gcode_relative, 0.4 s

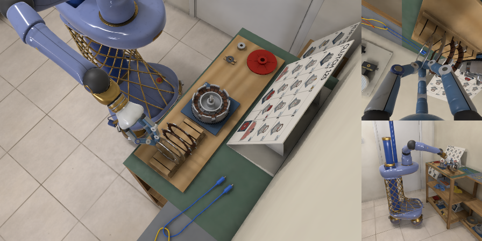R 547 -336 955, 76 0 -65, 1 100 1, 0, tips 0 -7 146, 6 5 146, -6 5 146. Base. Camera 858 -518 1838, -29 29 -91, 78 63 -5

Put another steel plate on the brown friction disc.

G91 G1 X-2.5 Y-22.3 Z56.2 A18.1 B-2.8 C-13.9 S13.8
